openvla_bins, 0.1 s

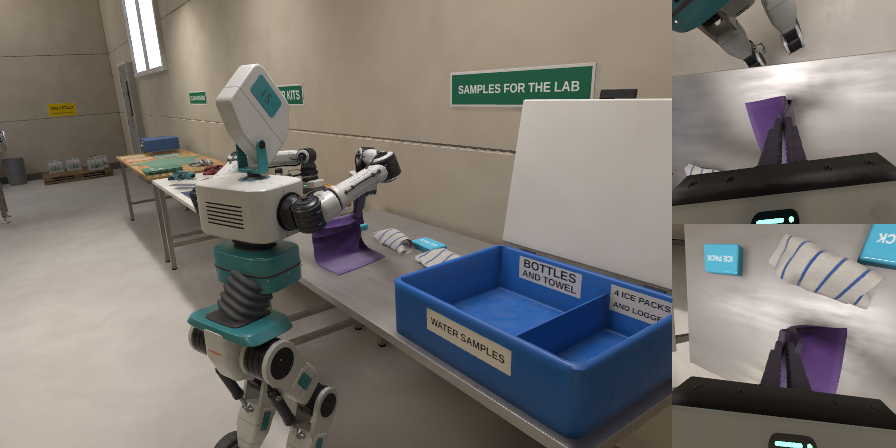R 86 -42 1970, -12 84 53, 56 50 -66, 9. L -72 -5 1880, 15 98 16, -55 -5 83, 7. Base. Camera 687, -7 -96 -28

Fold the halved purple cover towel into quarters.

127 134 133 126 127 127 5 127 135 131 128 127 128 9 128 128 128
